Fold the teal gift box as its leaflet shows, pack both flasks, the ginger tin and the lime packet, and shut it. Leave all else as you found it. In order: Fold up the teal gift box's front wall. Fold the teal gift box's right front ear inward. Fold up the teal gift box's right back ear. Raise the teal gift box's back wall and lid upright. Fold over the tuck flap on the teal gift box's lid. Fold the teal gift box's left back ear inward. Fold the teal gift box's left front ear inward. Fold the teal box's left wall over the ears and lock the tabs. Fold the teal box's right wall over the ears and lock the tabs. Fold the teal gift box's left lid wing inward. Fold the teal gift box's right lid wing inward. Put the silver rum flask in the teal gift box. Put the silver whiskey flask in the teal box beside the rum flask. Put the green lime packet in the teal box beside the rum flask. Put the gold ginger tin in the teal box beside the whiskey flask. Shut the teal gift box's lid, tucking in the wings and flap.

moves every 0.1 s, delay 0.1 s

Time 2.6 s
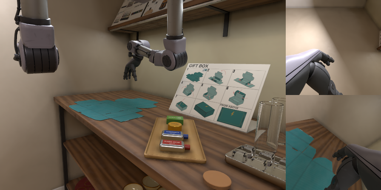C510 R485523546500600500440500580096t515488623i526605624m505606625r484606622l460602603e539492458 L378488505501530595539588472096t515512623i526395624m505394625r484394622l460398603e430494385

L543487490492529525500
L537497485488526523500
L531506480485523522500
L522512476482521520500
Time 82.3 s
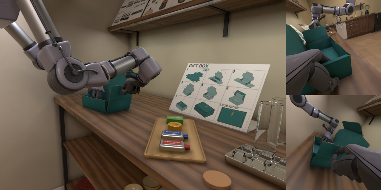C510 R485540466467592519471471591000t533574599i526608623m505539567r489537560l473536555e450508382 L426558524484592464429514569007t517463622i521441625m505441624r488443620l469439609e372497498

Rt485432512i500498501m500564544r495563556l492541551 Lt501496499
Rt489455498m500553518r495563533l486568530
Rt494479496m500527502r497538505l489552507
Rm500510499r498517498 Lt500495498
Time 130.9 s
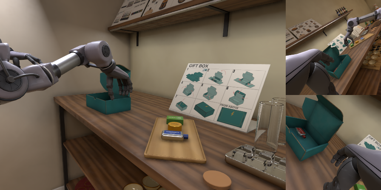C510 R479533448507599510551488585054t515512624i524581625m505581625r486581622l465582609e419511359 L363511488544590502410544496096t515512623i526394624m505393626r484394622l460397603e279512428

B499478457
B500487473
B500495488
hold
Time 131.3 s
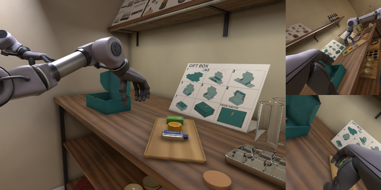C510 R495533422508599509563488577054t515512624i524581625m505581625r486581622l465582609e423511343 L386512478543590496410544508096t515512623i526394624m505393626r484394622l460397603e294512430

hold
hold
hold
hold
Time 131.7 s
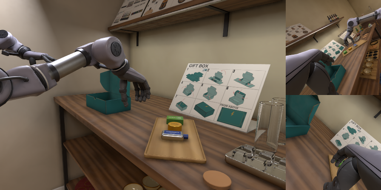C510 R495533422508599509563488577054t515512624i524581625m505581625r486581622l465582609e422511343 L386511478543590496410544508096t515512623i526394624m505393626r484394622l460397603e294512431

hold
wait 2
R503501498500499500500
R518503489499493500500t500497500i500503500m500504500r500503500l499503500
R534505480499486501500t500493500i501507500m500507500r499507500l499507500
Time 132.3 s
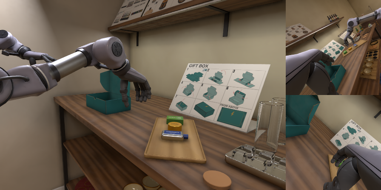C510 R496534422508599509562488578054t515512624i524581625m505581625r486582622l465582609e423511342 L386511478543590496410544508096t515512623i526394624m505393626r484394622l460397603e294512430

R545505474499483501500t500491500i501509500m500510500r499510500l498508499
R545506473499482501500t500492500i501507500m500508500
R544506474499482501500l499503499
R545506473499483501500l500501500
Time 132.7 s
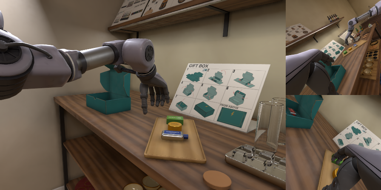C510 R514537411504600508540491591074t515502624i525591625m505592625r485591622l463590608e443499329 L386511478544590496410544508096t515512623i526394624m505393626r484394622l460397603e294512431

R544505474499483500500i500501500r500501500l500501500
R541505475499484500500
R526502485499490500500
hold
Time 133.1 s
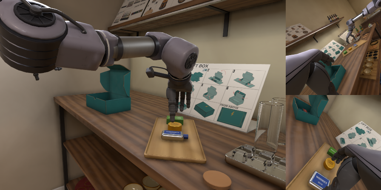C510 R532539400501600507517492598076t515501624i525592625m505592625r485592622l463592608e459488330 L386511478544590496410544508096t515512623i526394624m505393626r484394622l460397603e294512430

hold
hold
R501500500500500500500
hold
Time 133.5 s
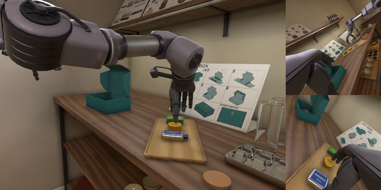C510 R532539399501600507516493598076t515501624i525592625m505592625r485592622l463592608e460487332 L386511478544590496410544508096t515512623i526394624m505393626r484394622l460397603e294512430

hold
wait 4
R500521499t500502500i500498500m500498500r500498500l500499501
R500540499t500505500i499495500m500495500r500495500l501495501
R499541500t500508500i499492500m500492500r501492500l502493501
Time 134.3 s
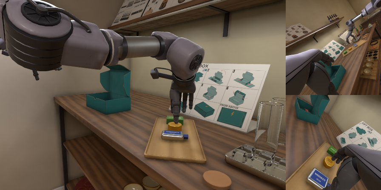C510 R533542399501600507516493598076t515501624i525592625m505592625r485592622l463591608e460487334 L386511478544590496410544508096t515512623i526394624m505393626r484394622l460397603e294512430

R500529500t500510500i499490500m500490500r501490500l502491501
R501517500t500511500i499489500m500489500r501490500l502491500
R500510500t500511500i499489500m500489500r501489500l502490500
R500505500t500510500i500495500m500495500r500495500l501496500
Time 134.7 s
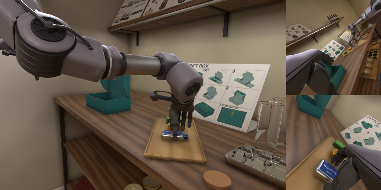C510 R532556399501600507516493598053t515512624i523580625m505580625r486581622l465580610e459490340 L386511478543590496410544508096t515512623i526394624m505393626r484394622l460397603e294512430

Rt500503500i500495500m500495500r500495500l501496500
Rt500504499m500498499r501494500l501495500
Rt501516496i499490498m500495498r500498499
Rt502529492i499485496m500493497r500496499
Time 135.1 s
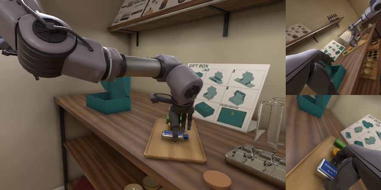C510 R532557399501600507516493598043t515516625i523574626m505574625r487574622l467573609e458491341 L386511478543590496410544508096t515512623i526394624m505393626r484394622l460397603e294512430

Rt503532491i499484496m500492498
Rt503533491i499482496m500490498l500499500
R500499500t503532491l500498500
R500493500
R500484500t502530492i499483496m500491498
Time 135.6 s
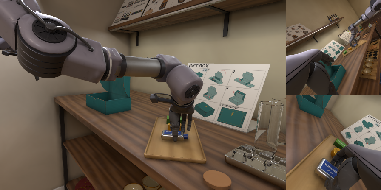C510 R532556399501600507516493598040t515518624i523574625m505574625r487574622l467569609e458491341 L386511478543590496410544508096t515512623i526394624m505393626r484394622l460397603e294512430

R500470500t502527493i499485496m500492498
R500459500t502525494i499486497m500493498r500497499
R501454500t502523494i499487497
R500457500t502523495
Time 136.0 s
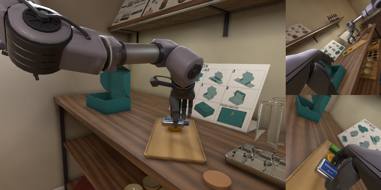C510 R532542399502600507516493598040t515518624i523573625m505574625r487574621l467569609e459488334 L386511478544590496410544508096t515512623i526394624m505393626r484394622l460397603e294512431

R500474500t502522496i499488498m500494499r500498500
R500492500
Rt502523495
hold
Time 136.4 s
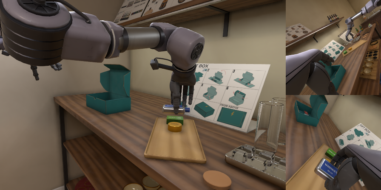C510 R532533399501600507516493598041t515518625i523574626m505574625r487574622l467569609e461485329 L386511478543590496410544508096t515512623i526394624m505393626r484394622l460397603e294512431

Rt502521495
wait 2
R499499501
Rt502523495i499487497m500493498r500497499
hold
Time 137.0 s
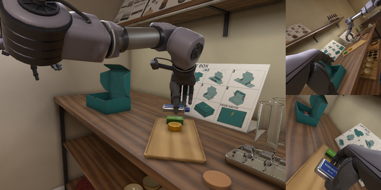C510 R532533399501600507516493598041t515518624i523574626m505574626r487574622l467569609e461485330 L386511478543590496410544508096t515512623i526394624m505393626r484394622l460397603e294512430

hold
hold
B500501501
B504505509
R500500500 B511513525
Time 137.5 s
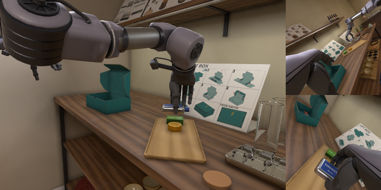C510 R532533400501600507516493599041t515518624i523574626m505574625r487574621l467569609e461485330 L385511478544590496410544508096t515512623i526394624m505393626r484394622l460397603e294512431

B518523543
Rt503524494i499486497m500493498 B523531556
B525533560
B524531558
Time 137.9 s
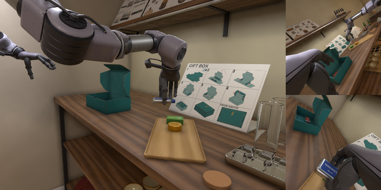C510 R524533438500600507502493600041t515518624i523574626m505574625r487574621l467569609e463485354 L368511495544590502410544496096t515512623i526394624m505393626r484394622l460397603e285512435

B520526549
B513518533
B505507513
hold
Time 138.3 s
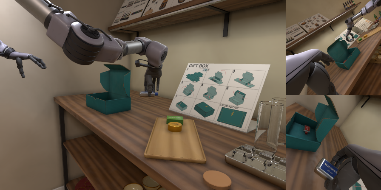C510 R512533472499600507489493599040t515518624i523574626m505574625r487574621l467569609e462485385 L350511509543590508411544485096t515512623i526394624m505393626r484394622l460397603e274512439

hold
hold
hold
hold
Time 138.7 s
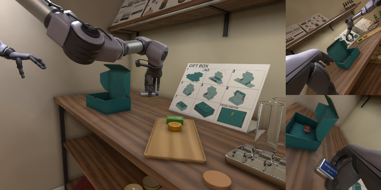C510 R512533470499600507490493599040t515518624i523574626m505574625r487574621l467569609e462485384 L351511508543590507411544485096t515512623i526394624m505393626r484394622l460397603e274512438

hold
hold
hold
hold
R474501498500509500500
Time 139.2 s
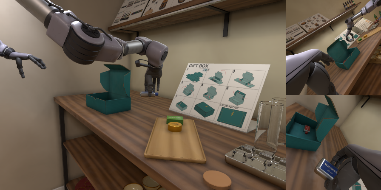C510 R512533470499600507490493599040t515518624i523574626m505574625r487574621l467569609e462485384 L351511508543590507411544485096t515512623i526394624m505393626r484394622l460397603e274512438

R447502497500518499500
R431505495501521500500
R433503498502521500500
R436501501502521500500t501524494r500498500
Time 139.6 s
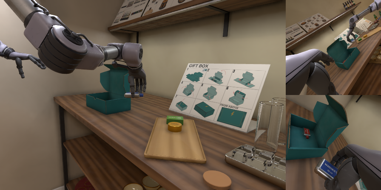C510 R491534469502600507514492599040t515518624i523574626m505574625r487574621l467569609e454490370 L351512508543590507411544485096t515512623i526394624m505393626r484394622l460397603e274512438

R438501505502521500500
R448501519502521500500
R456501533501520500500
R465501545500519500500
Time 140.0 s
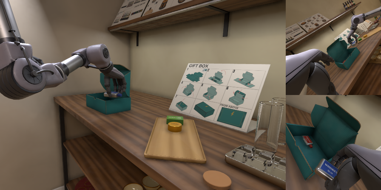C510 R467534474505599510545489589040t515518624i523574626m505574625r487574622l467569609e423509375 L351512508543590507411543485096t515512623i526394624m505393626r484394622l460397603e275512438

R472501552500520500500
R491500555500521500500
R516500554500521499500
R523499538500514499500
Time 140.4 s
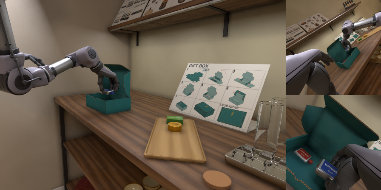C510 R459535496508599509570488571040t514518624i523574626m505574625r487574622l467569609e395513407 L351511508543590508411543485096t515512623i526394624m505393626r484394622l460397603e275512438

R512499518500506499500
hold
hold
hold
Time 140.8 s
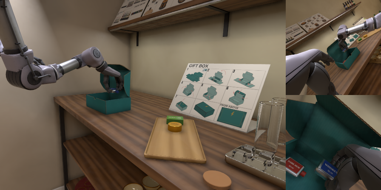C510 R464535502509599508576488564040t514518624i523574626m505574625r487574622l467569609e398510418 L351511508543590507411544485096t515512623i526394624m505393626r484394622l460397603e274512438

hold
hold
R501501500
hold
hold
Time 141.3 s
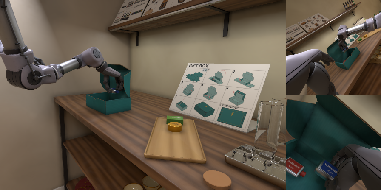C510 R464535503510599508576488564040t514518624i523574626m505574625r487574622l467569609e398510418 L351511508543590507411544485096t515512623i526394624m505393626r484394622l460397603e274512438

Rt503524494
hold
hold
hold
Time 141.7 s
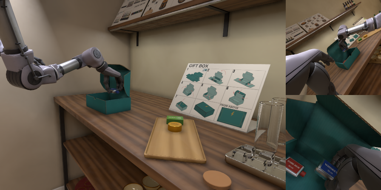C510 R465535503510599508576488564040t515518624i523574626m505574625r487574622l467569609e398510417 L351511508543590507411544485096t515512623i526394624m505393626r484394622l460397603e274512438

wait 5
R500521500
R500541499
R500545498
R501537499
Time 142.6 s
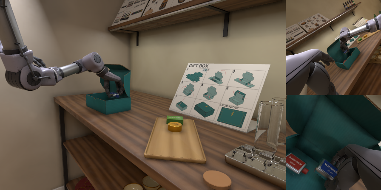C510 R465544503509599508576488564040t515518624i523574626m505574625r487574622l467569609e399511416 L351511508543590507411544485096t515512623i526394624m505393626r484394622l460397603e274512438

R500527500
R499519500
R500511500
R501506500
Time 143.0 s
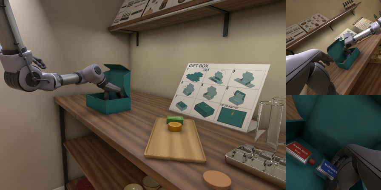C510 R465556502510599508576488564040t515518624i523574626m505574625r487574622l467569609e399511414 L351511508543590507411544485096t515512623i526394624m505393626r484394622l460397603e274512438

R500502500
hold
Rt503525494
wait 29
Rt502518497i499489498m500494499r500498500
Rt501506499i500496499m500498499r500499500
Rt500499500i500501500m500501500r500501500
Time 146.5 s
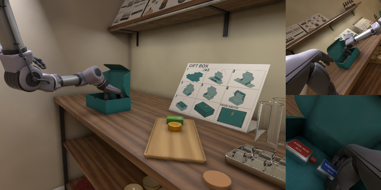C510 R465558502510599508576488564041t515518624i523574626m505574625r487574622l467569609e399511414 L351511508543590507411544485096t515512623i526394624m505393626r484394622l460397603e274512438

R500501500l500501500
Ri500501500m500501500r500501500l500502500
Rt500499500m500501500r500501500
Rt500497500i500503500m500503500r500503500l499504500
